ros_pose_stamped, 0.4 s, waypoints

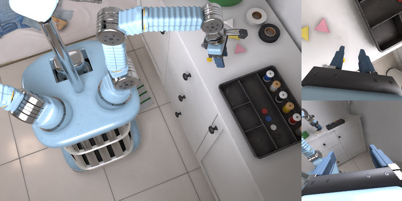R 384 -314 126, 34 91 -23, 92 -37 -13, 94. L 232 547 66, 22 27 -94, 78 -62 0, 40. Camera 690 81 1084, -36 14 -92, 37 93 0
right_pose: {position: {x: 0.3845, y: -0.3141, z: 0.1263}, orientation: {x: -0.672, y: -0.406, z: -0.485, w: 0.386}}
right_gripper: {position: 0.0940}
left_pose: {position: {x: 0.2317, y: 0.5469, z: 0.0656}, orientation: {x: -0.887, y: -0.427, z: -0.159, w: 0.074}}
left_gripper: {position: 0.0403}

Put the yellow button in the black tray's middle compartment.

right_pose: {position: {x: 0.3843, y: -0.3141, z: 0.1264}, orientation: {x: -0.671, y: -0.406, z: -0.485, w: 0.386}}
left_pose: {position: {x: 0.1910, y: 0.5344, z: 0.0598}, orientation: {x: -0.867, y: -0.469, z: -0.147, w: 0.081}}
